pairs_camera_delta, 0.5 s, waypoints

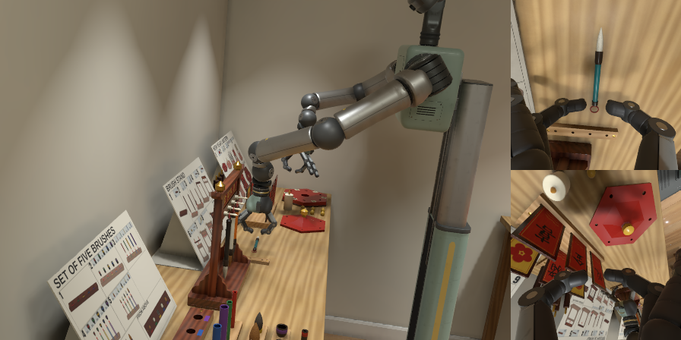R 156 10 2184, -27 96 -8, 78 17 -60, 20, tips 0 -20 129, 23 103 129, 0 18 131, -23 103 129. L 5 227 1868, -9 96 25, 99 11 -8, 24, tips 0 22 129, 23 -103 129, 0 -20 131, -23 -101 130. Base. Camera 743, 9 -96 -25

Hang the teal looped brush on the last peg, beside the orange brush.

R: position x=+0 y=+0 z=+0 grip=+1 thumb thumb_x=+0 thumb_y=+0 thumb_z=+0 index index_x=+0 index_y=+0 index_z=+0 middle middle_x=+0 middle_y=+0 middle_z=+0 ring ring_x=+0 ring_y=+0 ring_z=+0 | L: position x=-5 y=+51 z=+12 rotation rx=+0.2 ry=+0.1 rz=-0.4 grip=+1 thumb thumb_x=+0 thumb_y=+0 thumb_z=+0 index index_x=+0 index_y=+1 index_z=+0 middle middle_x=+0 middle_y=+0 middle_z=+0 ring ring_x=+0 ring_y=-2 ring_z=-1 | base forward=+0 left=+0 turn_left=+0.0
